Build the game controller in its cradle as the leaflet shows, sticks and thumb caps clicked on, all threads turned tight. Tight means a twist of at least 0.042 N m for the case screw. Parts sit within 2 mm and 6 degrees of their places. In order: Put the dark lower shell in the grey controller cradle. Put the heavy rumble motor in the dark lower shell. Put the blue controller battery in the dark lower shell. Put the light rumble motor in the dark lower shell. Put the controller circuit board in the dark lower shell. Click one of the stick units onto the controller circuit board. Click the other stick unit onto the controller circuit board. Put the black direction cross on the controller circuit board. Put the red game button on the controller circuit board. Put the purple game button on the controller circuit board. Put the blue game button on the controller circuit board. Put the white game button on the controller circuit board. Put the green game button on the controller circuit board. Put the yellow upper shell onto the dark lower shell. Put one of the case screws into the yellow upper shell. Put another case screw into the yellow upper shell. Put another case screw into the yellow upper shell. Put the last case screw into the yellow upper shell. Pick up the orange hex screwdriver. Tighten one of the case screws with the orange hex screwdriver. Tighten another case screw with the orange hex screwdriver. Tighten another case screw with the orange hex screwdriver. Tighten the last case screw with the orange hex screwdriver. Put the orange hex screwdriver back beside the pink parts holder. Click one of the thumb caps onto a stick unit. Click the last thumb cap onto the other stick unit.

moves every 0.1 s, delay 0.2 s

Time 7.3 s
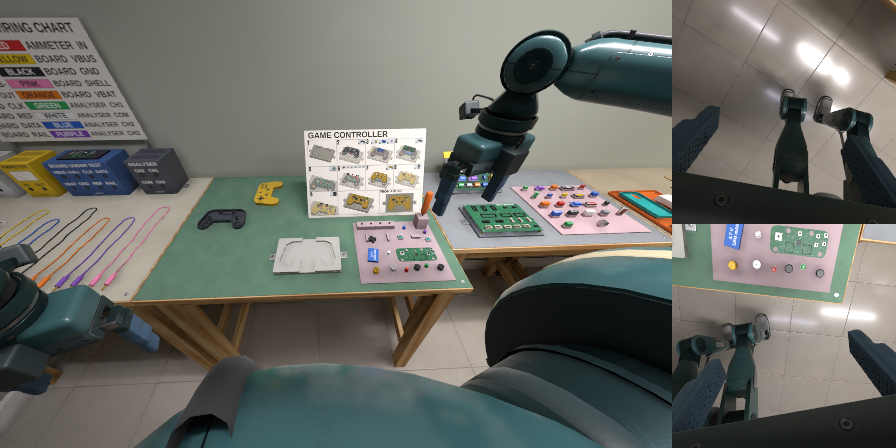C542 R559566336499600498592502538110e619517291 L423586275500600500592500540110e369539222 E477543

R500507494499501503500e505515497
R499508493499500503500e505517497
R497508493499500503500e504518499
R495508493499500502500e502517502
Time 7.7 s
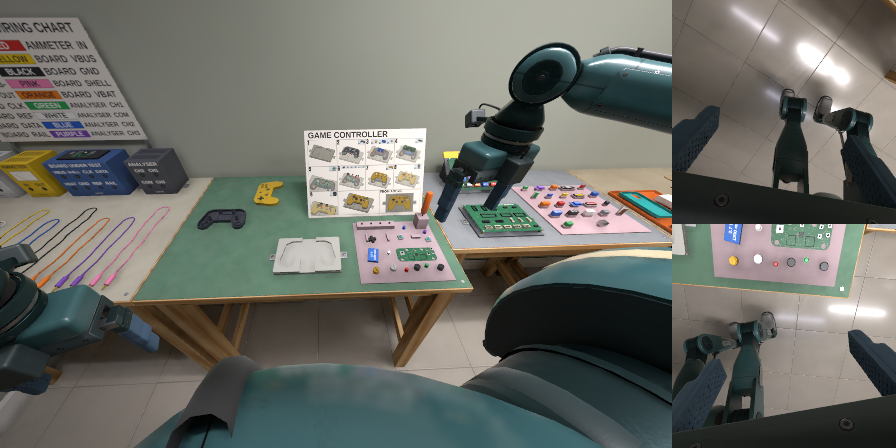C542 R560569334494600497593506536110e621523289 L422586275500600500592500540110e369539222 E477543

R492508493498498502500e502518504
R490507493498497502500e501518506
R489507494499497502500e499516508
R487506494500496502500e497513510
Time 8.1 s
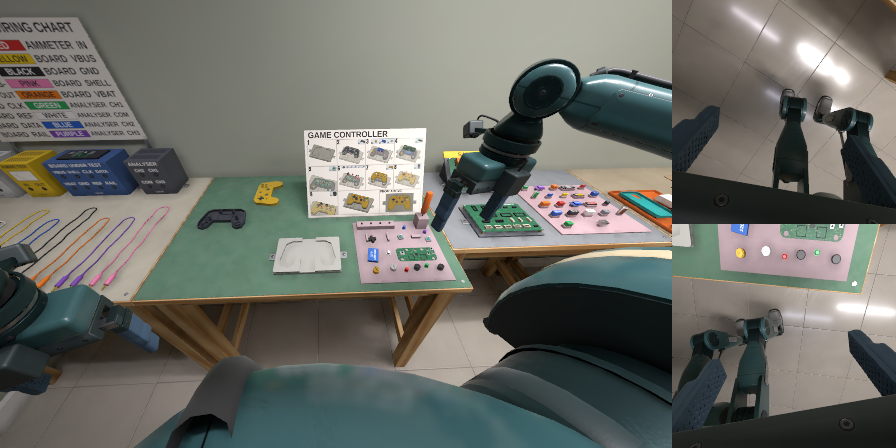C542 R558572330491599495592511537110e622530289 L422586275500600500592500540110e369539222 E477543

R486505494500495501500e496512511
R486504494500494500500
R486503494500494500500e494510513
R487502495501494499500
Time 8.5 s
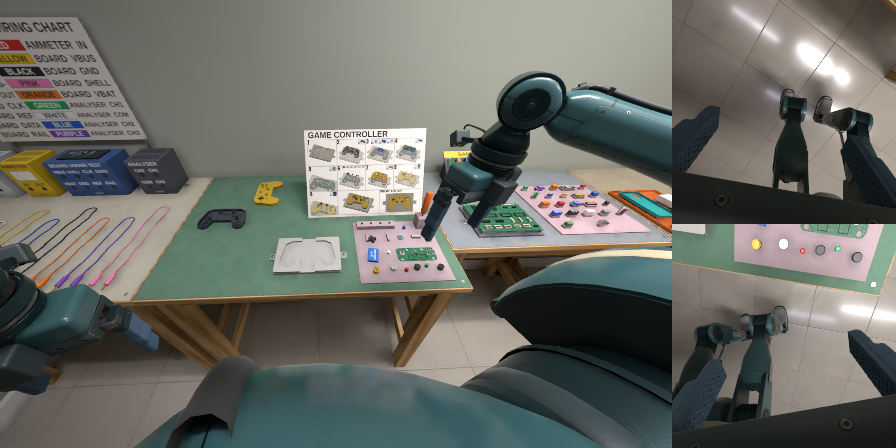C542 R552575328489599494590513542110e621537293 L422586275500600500592500540110e369539222 E477543

R488501496502494498500
R489500496502494498500e492507515
R490499496502495497500
R492499497502495497500
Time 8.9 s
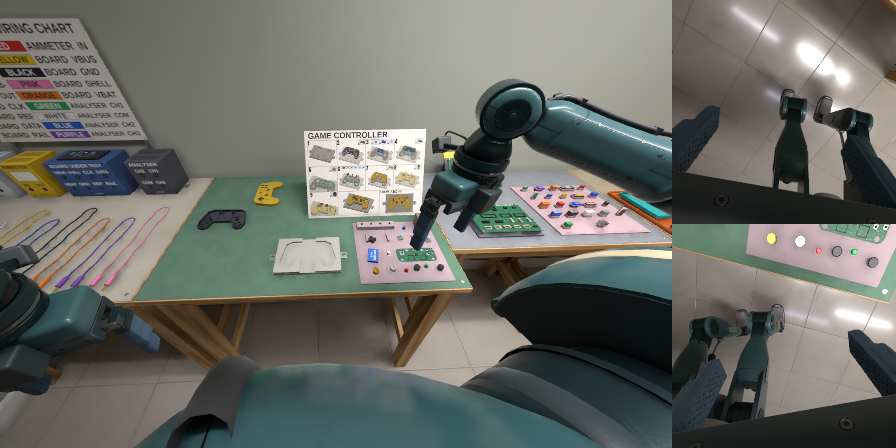C542 R547576325491599494585511551110e618543300 L422586275500600500592500540110e369539222 E477543

R493500498502495497500
R495499498502496497500e496493508
R496498498502497497500
R498498499502498498500
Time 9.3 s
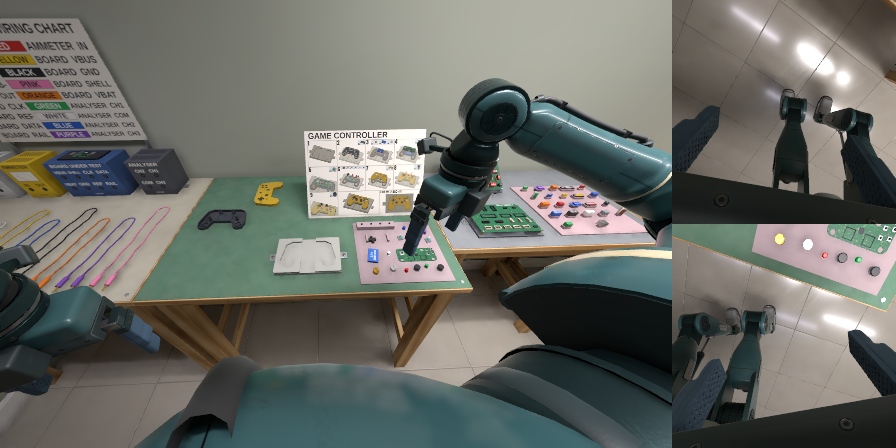C542 R543576324496600497582505558110e613546306 L422587275500600500592500540110e369539222 E477543

R498500499501498498500
R499499500501498499500
R499499500
hold
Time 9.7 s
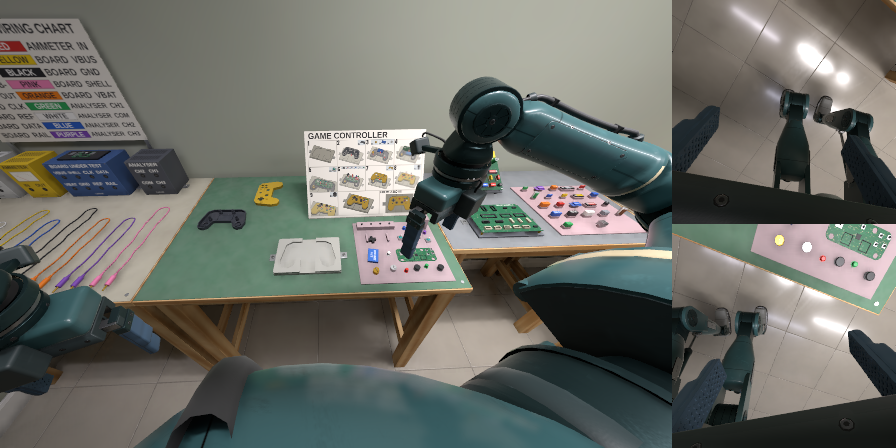C542 R542576323500600500579501561110e612544308 L422587275500600500592500540110e369539222 E477543

hold
B501500499
B508502492
B521504480
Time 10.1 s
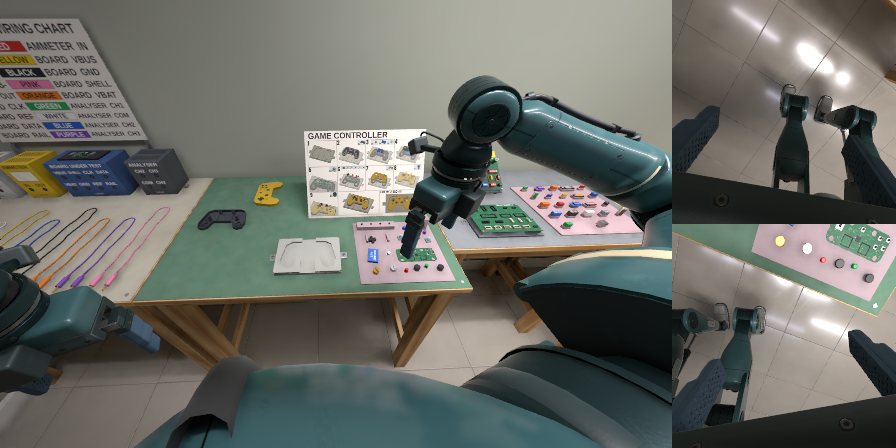C542 R541575323500600500579500562110e611544308 L422587275500600500592500540110e369539222 E477543

B535506468
B546508458
B554509450
B558509446
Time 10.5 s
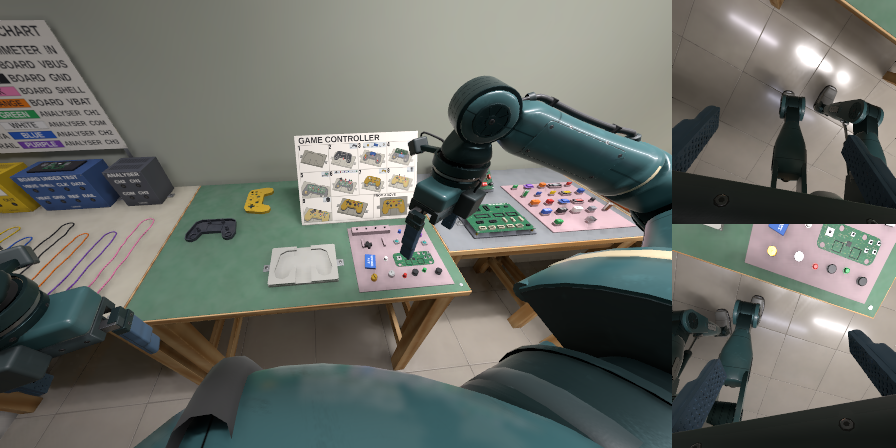C542 R541575323500600500579500562110e612544308 L422587275500600500592500540110e370539218 E477543

B559509446
B555508449
B549508454
B539506463
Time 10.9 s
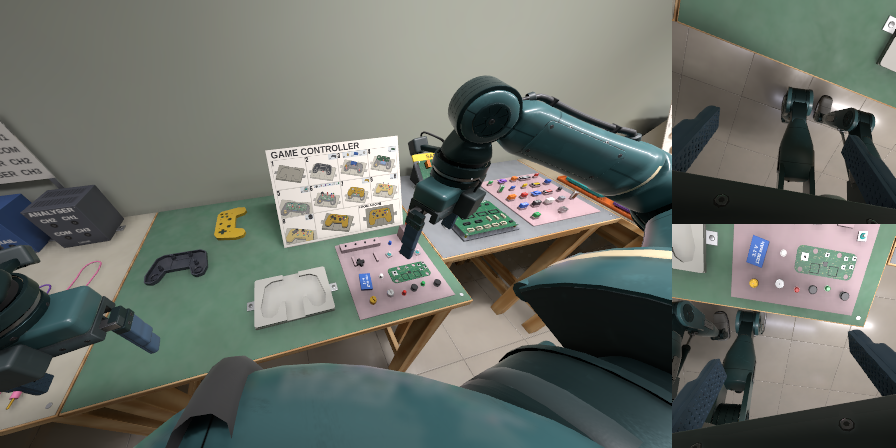C542 R541575323500600500579500562110e612544308 L423587275500600500592500540110e371539217 E477543

B526505475
B512502488
hold
hold
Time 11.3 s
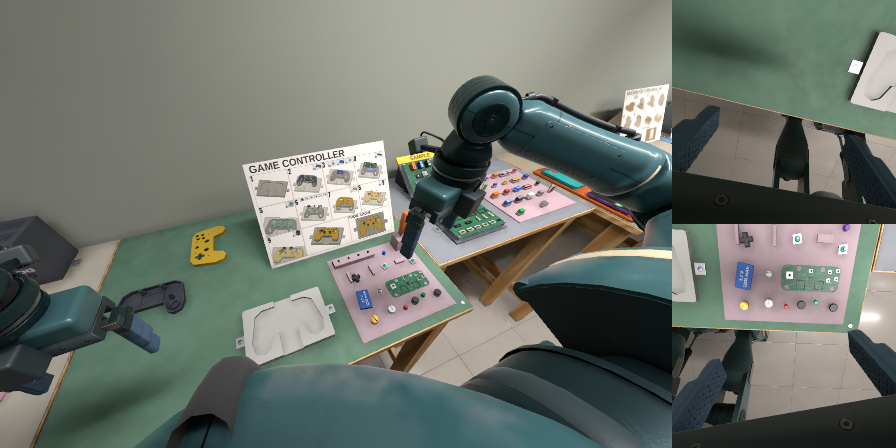C542 R541576323500600500579500562110e612544308 L423587274500600500592500540110e370539220 E477543

hold
hold
hold
hold
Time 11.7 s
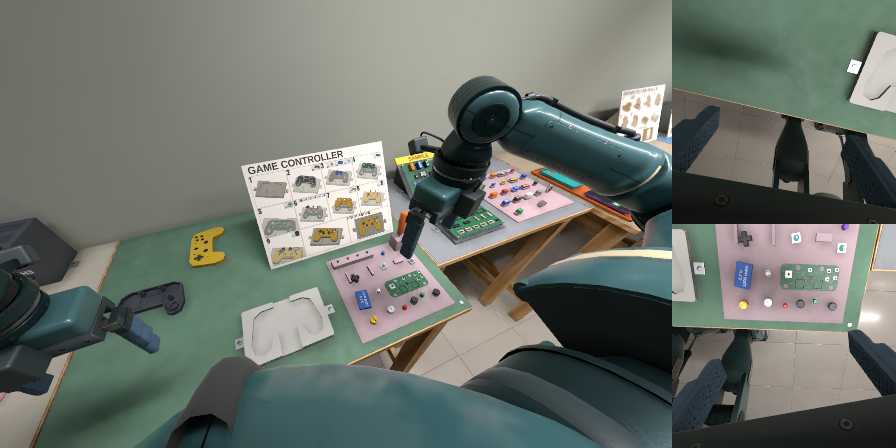C542 R541575323500600500579500562110e611544308 L422587275500600500592500540110e369539222 E477543

E504502
E523509
E551520
E575529
E580531
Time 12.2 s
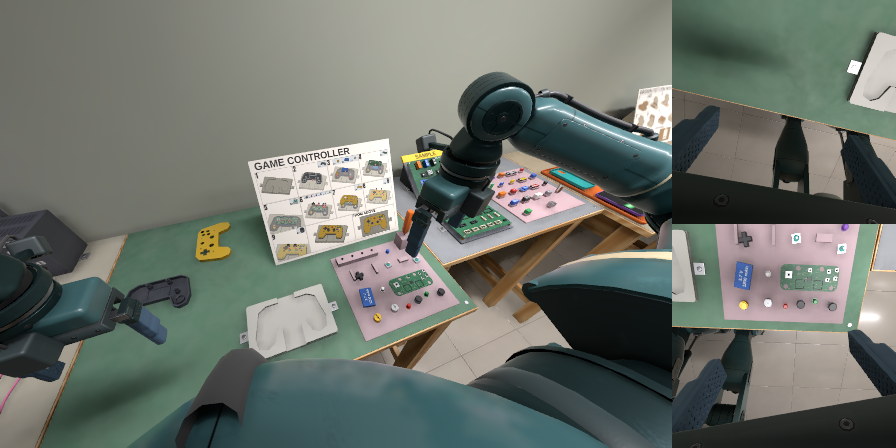C544 R549575320500600500584500555110e617543299 L426586281500600500595500532110e369538234 E482545

E562524
hold
hold
hold
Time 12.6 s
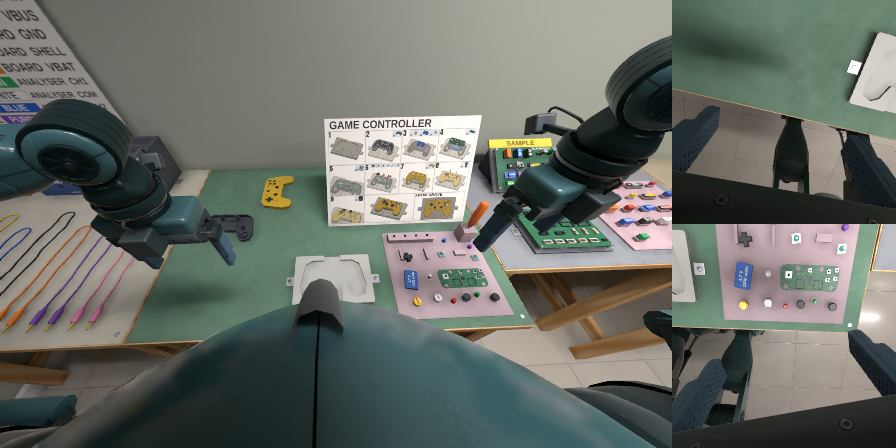C550 R571573305500600500595500530110e631541267 L442584301500600500600500505110e374537271 E498551

hold
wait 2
L500501501
L497504508500503500500
L495509517500506500496
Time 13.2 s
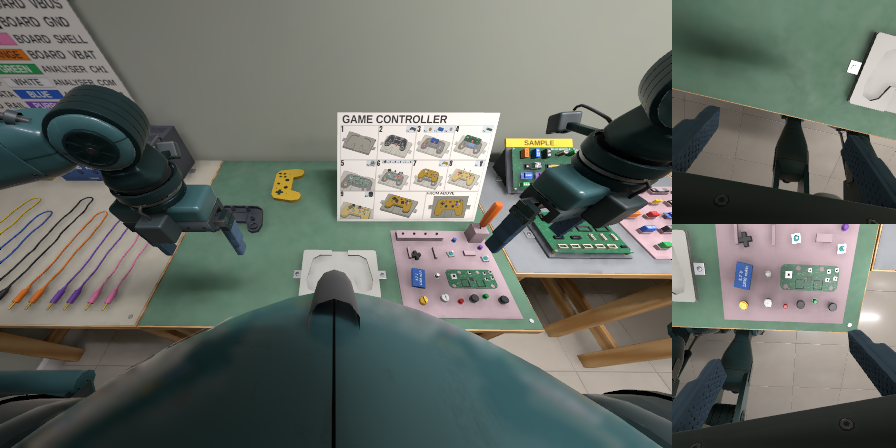C551 R573573303500600500596500527110e632541263 L444584303500600500600500502110e375536275 E500552

L491515528500513500500
L488520537500521500492
L486523543500530500500
L486525547500537500494
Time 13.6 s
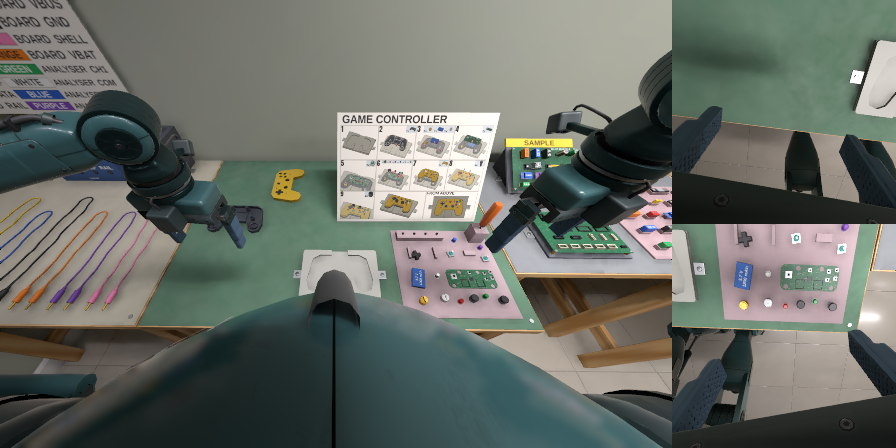C551 R573573303500600500596500527110e632541263 L441589312500600500599500487102e375538275 E500552

L485525549501542500500
L485525549501545500494e512504517
L485526549501545500500
L485525550501544500496
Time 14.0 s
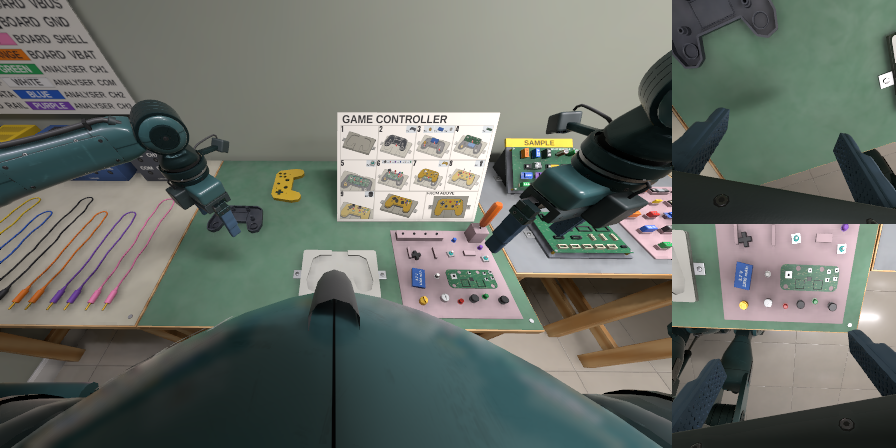C551 R573573303500600500596500527110e632541263 L435600332500600499576499435090e379543280 E500552

L485526549501541500500
L485526548501536500500
L487525544501528500500
L489524537501520500500
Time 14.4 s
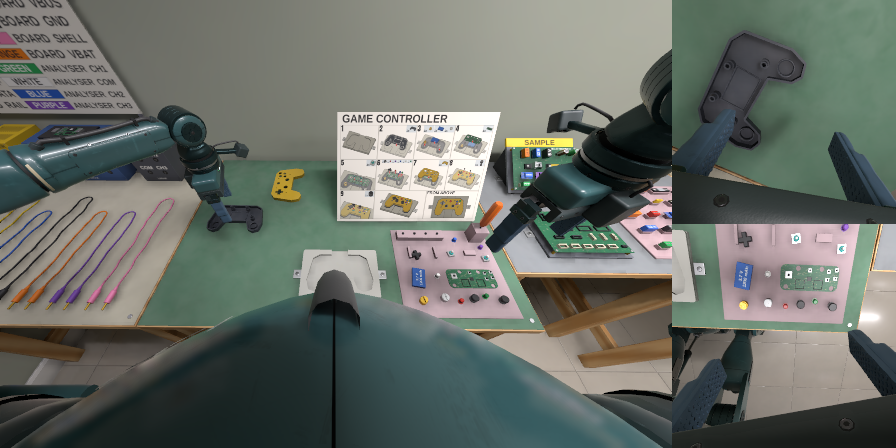C551 R573572303500600500596500527110e632541263 L427611354500600499523499403085e386546290 E500552

L494522523501510500500
L498518510501503500497
L500510503
L500503501
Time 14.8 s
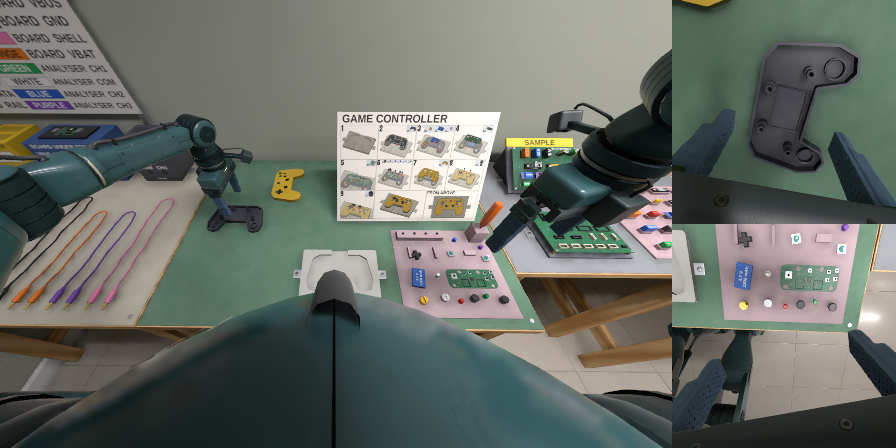C551 R573573303500600500596500527110e632541263 L423622366501600499498499400084e396551298 E500552

hold
hold
hold
L500506499500500501495
L500512499
